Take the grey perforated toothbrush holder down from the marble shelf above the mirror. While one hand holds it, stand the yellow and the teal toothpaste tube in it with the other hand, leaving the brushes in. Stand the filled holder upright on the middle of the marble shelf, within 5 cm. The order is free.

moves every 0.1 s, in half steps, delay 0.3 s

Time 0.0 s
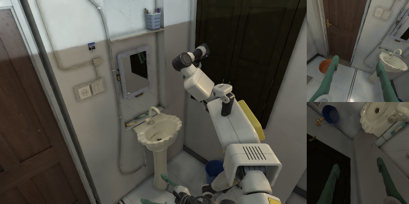C532 R577681632491594534400493493124e543611546 L489691370432540562563489577124e588706290

hold
Re495506507
Re486516516
Re483524523
R501500504500500498500e483524521
R512498512505504491500e481522507
R525494523512508482500e468536502
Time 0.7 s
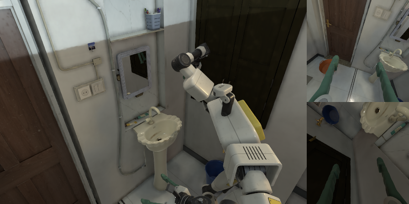C532 R578681632491594534400493493124e541612548 L489691370432540562563489577124e588706290

R539490535516514472500e448562503
R549488546521518463496e440578502
R552482551525520458500e444574490
R549474550526518458500e447576485
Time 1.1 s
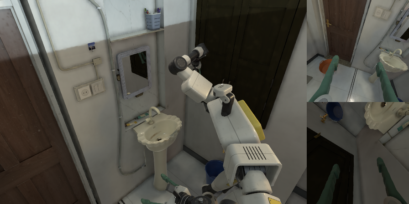C532 R580680635498592538400500496124e536619550 L489691370432540561563489577124e588706290

R546462544528516458500e449590493
R542452541530514457500e452602501
R537444537530514457500e459606508
R533440536530512457500e465606511
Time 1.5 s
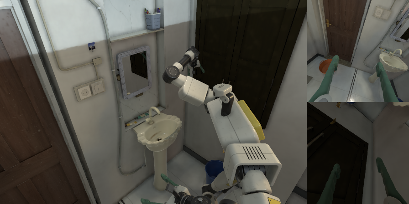C532 R592675646534578552406532514120e524634549 L489691370432541561563489577124e588706290

R525434533532510457500
R518426528533510459500
R509418521533508459500
R502416518535506459500
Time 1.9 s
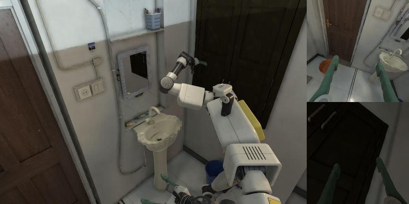C532 R600664653558554561420552530120e516656551 L489691370432540561563489577124e588706290

R494414515535504459500
R489412512535502459500
R481410509537500461500
R474408504537500463500
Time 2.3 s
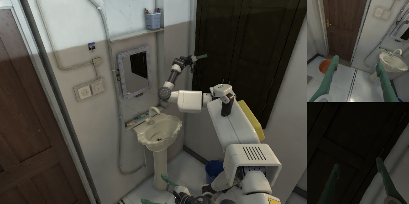C532 R602644659574512566443564551120e513678555 L489691370432540562563489577124e588706290

R465406499537498461500
R461408495537496461500
R456410492537494461500
R452410488537494461500
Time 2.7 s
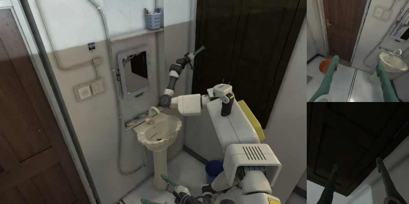C532 R597624660572473564462562569120e517698562 L489691370432540562563489577124e588706290

R449412485535492463500
R445416481535490461500
R442420478535488459500
R440424476533488459500
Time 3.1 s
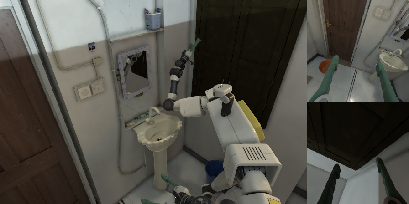C532 R586604658556438554475550583120e526713572 L489691370432540562563489577124e588706290

R438426476531488459500
R438430474528486458500
R438436472526486456500
R438440474524486454500
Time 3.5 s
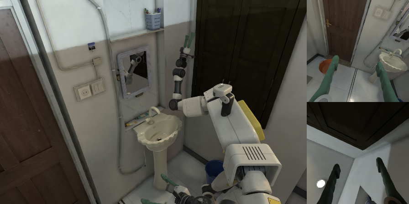C532 R573587653529413539480535592120e539721585 L489691370432540562563489577124e588706290

R440444476519488451500
R444448475517490449500
R447454479513492450500
R449460483509494448500
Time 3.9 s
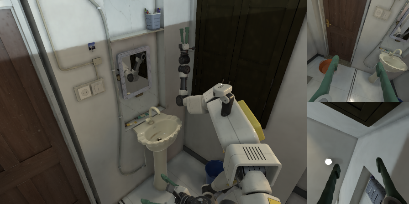C532 R558573648495403523480524595120e556721600 L489691370432540562563489577124e588706290

R454468486505498447500
R458472490501502447500
R463478495497508448500
R465484499497512448500
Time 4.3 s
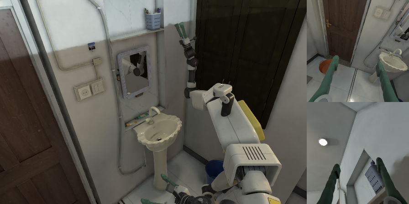C532 R546564644458410514484523596120e576710615 L489691370432540562563489577124e588706290

R468488500495516450500
R470494502493522450500
R470500502491526453500
R470502502492528455500
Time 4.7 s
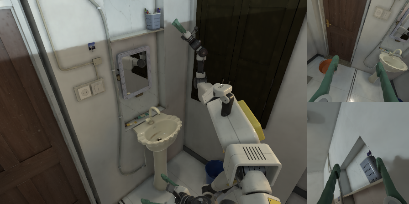C532 R538560643432429518497527596120e597690624 L489691370432540562563489577124e588706290

R468506502494530456500
R468510502496532458500
R465514499498534460500
R463516495500534460500
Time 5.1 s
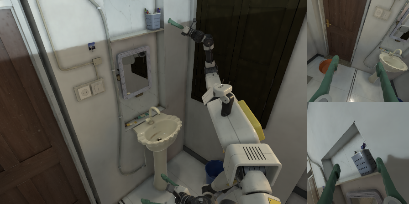C532 R529560644416462538529528592120e617663622 L489691370432540562563489577124e588706290

R460516491503536461500
R462516487503536463500
R470512486504528471500
R478508489503520481500
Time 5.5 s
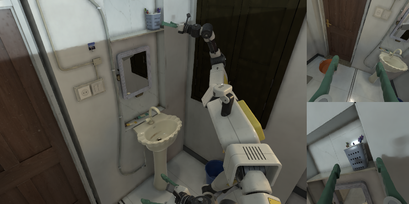C532 R523563644419485557554517582120e625635610 L489691370432540561563489577124e588706290

R490506497501512490500
hold
hold
hold
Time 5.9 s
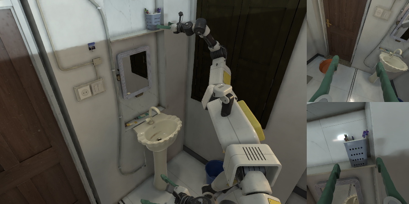C532 R516566641432499573573501568120e621615597 L489691370432541561563489577124e588706290

R489500512
R475502526
R459506542502498500500
R451508551
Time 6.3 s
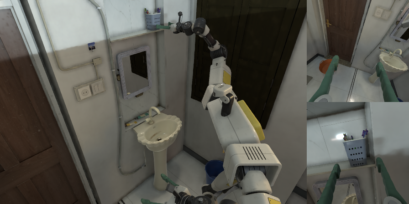C532 R515566642433500574574500567120e620613595 L489691370432540561563489577124e588706290

R449506555
R451502553
R456500546
R463498539
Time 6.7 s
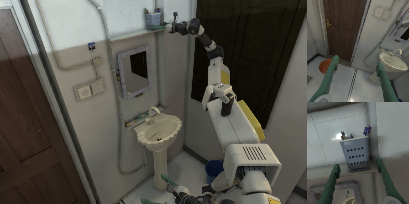C532 R508567650433500574574500567120e615614597 L489691370432540562563489577124e588706290

R474498530
R483500521
R491500509
R498498502500500500500
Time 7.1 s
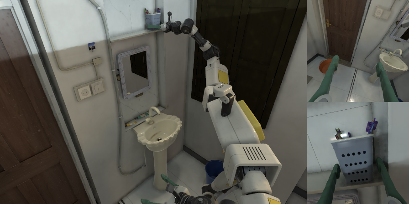C532 R497567661433500574574500567120e607614597 L489691370432540561563489577124e588706290

hold
R500500498500500500460
R500502500500500500460
R500502502500500500460
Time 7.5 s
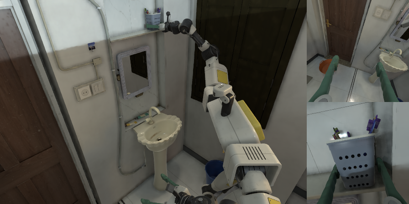C532 R495567663433500574574500567120e604614597 L489691370432540561563489577124e588706290

R500500500500500500460
R500498500500500500460
R500498498500500500460
R500500498500500500490
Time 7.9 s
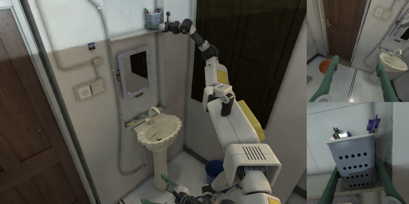C532 R495568663433500574574500567102e604614597 L489691370432540562563489577124e588706290

R502500500500500500490
R502500500500500500490
hold
hold
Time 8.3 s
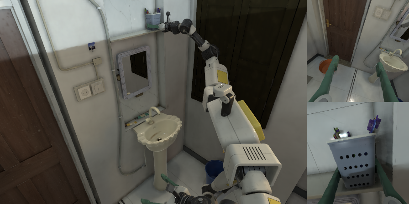C532 R495568663433500574574500567096e604614597 L489691370432540562563489577124e588706290

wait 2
R500498498
R501496496
R503492490498500500500
R506490483496498501500
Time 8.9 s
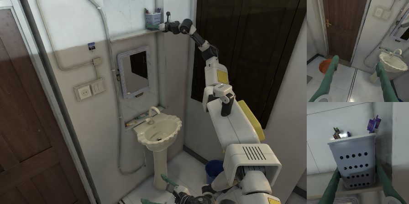C532 R495568663433500574574500567096e604614597 L489691370432540562563489577124e588706290

R511490474496496501500
R515490466496494501500
R519492459496492501500
R520496457498490498500
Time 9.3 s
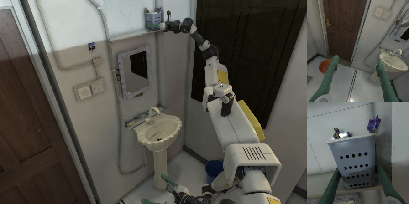C532 R496566661432501573573501568096e605613596 L489691370432540562563489577124e588706290

R522498453498488498500
R521498451498488500500
R523496450498488500500
R522496453500486498500
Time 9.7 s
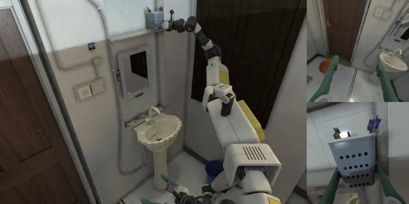C532 R500565651427503569569502573096e609613596 L489691370432540562563489577124e588706290

R522500453500486498500
R520502453498488500500
R518504455498486500500
R516506457498486500500
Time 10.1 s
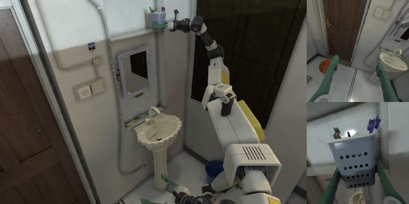C532 R505565642422503562562503578096e615614597 L489691370432540562563489577124e588706290

R515512460500486498500
R513514462500486498500
R509518464498486500500
R507522465498486500500
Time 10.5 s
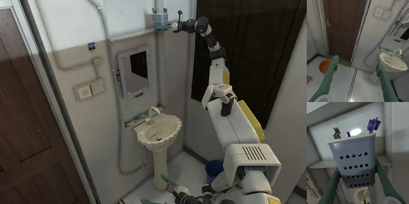C532 R509566632416504554554504584096e620618599 L489691370432540562563489577124e588706290

R504526467500486500500
R502528469500486500500
R500532472500484498500
R500536474500484498500
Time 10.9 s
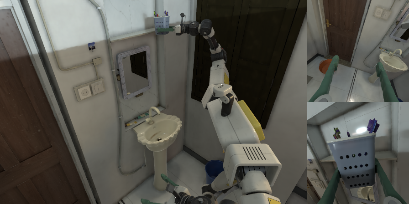C532 R511570622410504544544504590096e623623603 L489691370432540562563489577124e588706290

R498540474500484500500
R497540476500486500500
R495540478500486498500
R497538478500486498500
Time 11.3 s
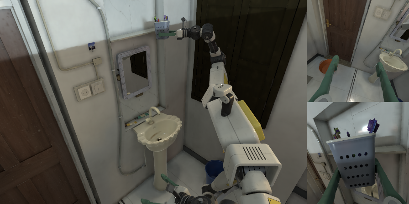C532 R511577617406504535535504594096e624631608 L489691370432540562563489577124e588706290

R497534478500486500500
R498528482500488500500
R498522488500492500500
R499516492500494500500
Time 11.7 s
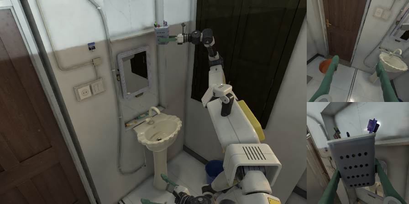C532 R511587611403504523524504597096e623640614 L489691370432540562563489577124e588706290

R499508494
hold
hold
hold
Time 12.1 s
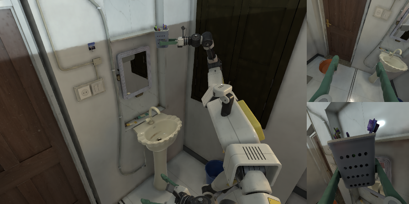C532 R510591609402504518518504598096e621647617 L489691370432540562563489577124e588706290

R500500500
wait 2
Le494506503
Le489512506
Le487514506
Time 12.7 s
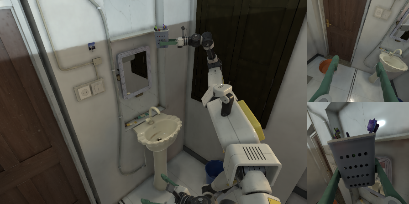C532 R510591609402504518518504598096e621647617 L489691370432540562563489577124e588706290

Le485514506
hold
R500500500500498500500
R500502498
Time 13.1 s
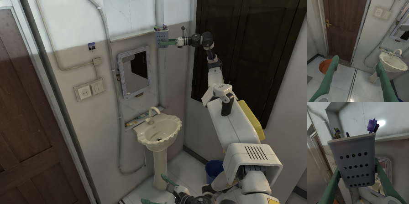C532 R510592609402504518518504598096e621647617 L489691370432540562563489577124e586708291

R501508496498498500500
R501512492498496500500
R498518488500492500500
R498526484500490498500
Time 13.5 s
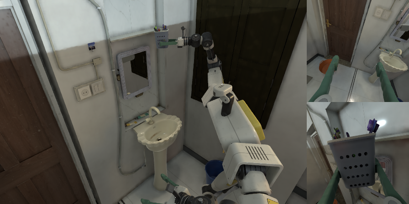C532 R510592609401504517517504599096e621648617 L489691370432540562563489577124e585709291

R497534480500488498500 L501500506
R497538478500486500500 L502500512500502500500
R497540476500484500500 L502502528500506500500
R497540476500484500500 L502502542502510502500
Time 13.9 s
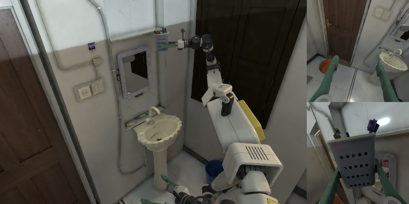C532 R510597605401505511511504599096e619652619 L489691370432540562563489577124e585709291

R497540476500484500500 L503502550502512502500
R497540476500484500500 L503504554502512502500e486484498
R497542476500486500500 L504502556504512501500e486482498
R497542476500486498500 L504502556504514501500e488476498
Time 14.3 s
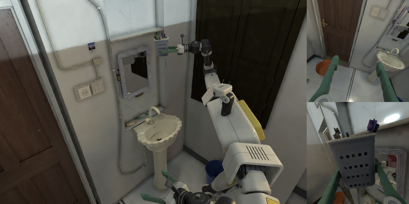C532 R509605601400504501501504600096e614664622 L489691376435540564566489574124e584707291

R497540476500484498500 L504502556502514502500e487468496
R499540476500484500500 L504502556502514502500
R497538478500486500500 L503502552504512501500
R497534478500488500500 L502500546504510501500
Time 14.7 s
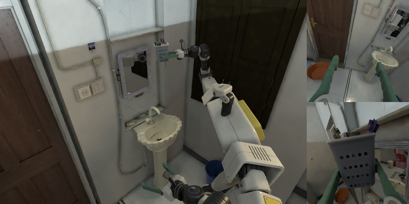C532 R509615595401504488488504599096e608675624 L490692390442538572574488566124e581701290

R497536478500486500500e490540497 L503502548502510502500
R499538476500484500500e497544496 L501502552502512502500
R499542476500484498500e493544495 L502502556502514502500
R499540476500486500500e491544493 L502502556502514502500
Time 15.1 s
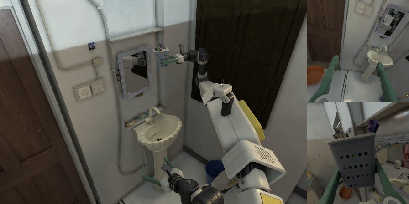C532 R508623591402504479479504598096e601686624 L491693400447537576579488560124e577695289

R497542476500486500500e499544492 L504504556502512500500e447524525
R499542476500484500500e505542493 L506502556502512502500e449516527
R499540476500484500500e509540493 L506500556502512502500
R499540476500484500500e513538492 L504502556504512501500
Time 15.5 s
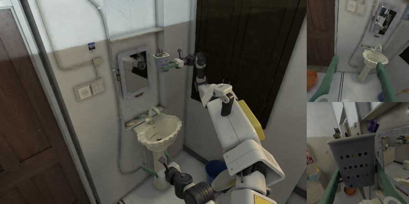C532 R507633585406504467467504594096e600696623 L491693414455535582585488551124e563703295

R499540476500484500500e517534492 L503504554504512501500
R499542476500486500500 L503504554502512500500
R499542478500486500500 L503502554502512502500
R499540478500484500500 L504502556504512501500
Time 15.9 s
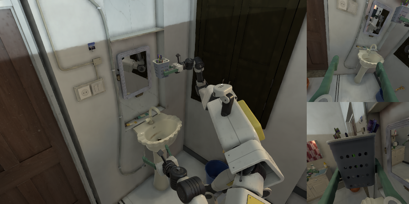C532 R507642579410504456456504590096e601705621 L492694426463532587590488543124e552707302

R497540476500484500500 L504502556504512501500
R497540476500486500500 L503502554502512502500
R499542476500486498500 L503502554502512502500
R501542476500484500500 L503502554504512501500
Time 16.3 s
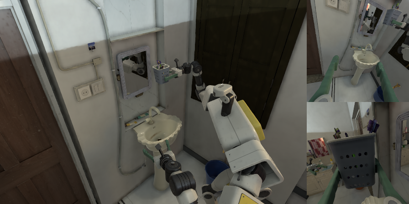C532 R507650575415504447447504585096e602713619 L493695437470531590593487535124e541712311

R501540476500484500500 L503502554504512501500
R499540478500484500500 L501502554504510501500
R497540478500486500500 L504502556502510502500
R499542476500486498500 L506502556502512502500
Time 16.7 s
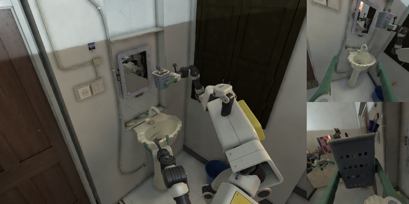C532 R506661569423504437437504577096e602721616 L494695451480528594596488524124e533716321

R499540476500486500500 L503502554504512501500
R499540476500484500500 L503504554504512501500
R499542476500484500500 L503502554505512503500
R499542478500486500500 L503502554505510503500
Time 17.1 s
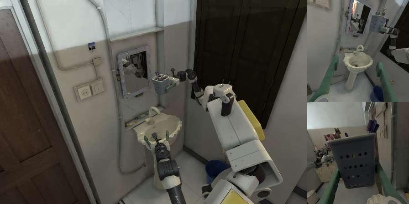C532 R506670564430505429429504570096e602726613 L494696463488526596598489515124e526719331

R501542478500486500500 L503502554504510501500
R501540478500486500500 L503502554504512501500
R499540478500486500500 L503502554504512501500
R499542478500486498500 L503502554504510501500
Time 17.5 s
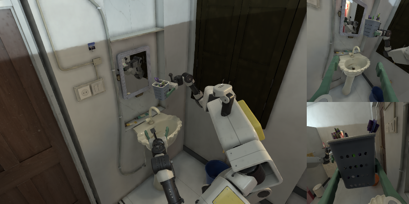C532 R506679558439504421421504561096e602730611 L495696475496522597599490506124e521721342

R499542476500484498500 L503502554504510501500
R499540476500484500500 L505502554504510501500
R499540478500486500500 L503502554506510503500
R501540478500486500500 L503502554505512503500
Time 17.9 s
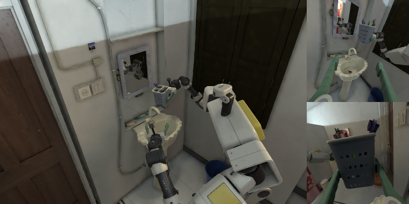C532 R505688553448504415415505552096e602733609 L496697488505519598600491497124e516722353

R499540478500486500500 L503502554504512501500
R499540478500486500500 L504502556504510501500
R499540478502486500500 L503504554504510501500
R499540478502486500500 L503502552504510501500
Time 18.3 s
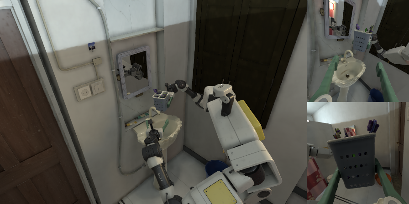C532 R505697548459504409409505541096e602733609 L497697500514516598599493487124e513722364

R500536482500488500500 L502502546504510501500
R500530484500490500500 L503502540504508501500
R500522486500492500500 L502500530502506502500
R501516490500494500500 L501500522
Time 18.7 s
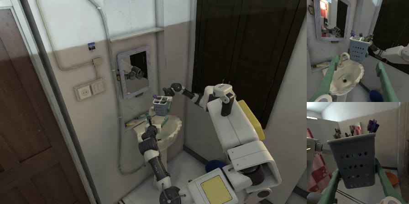C532 R505706543469504405405504531096e599731610 L497698512522513597598494479124e511721375

R501510494 L502500512500502500500
R502504498502498500500 L501500506
hold
R500500500
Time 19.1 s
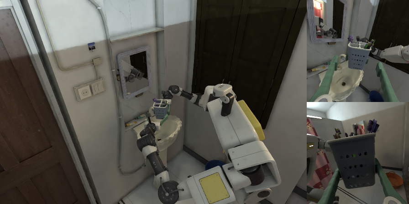C532 R505711541474504403403504526096e597730610 L498698518526512596597496474124e509718382

hold
hold
L506502515502500500500
L511506533504500499500
L517508550504498499500
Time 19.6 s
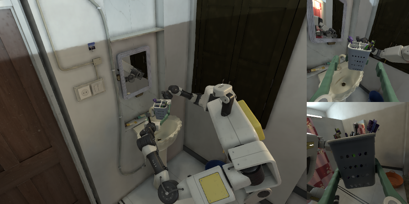C532 R505712541475504403403504525096e597730611 L498698518526512596596496474124e509718383

L521508562
L519504566502498500500
L519502564
L516502556
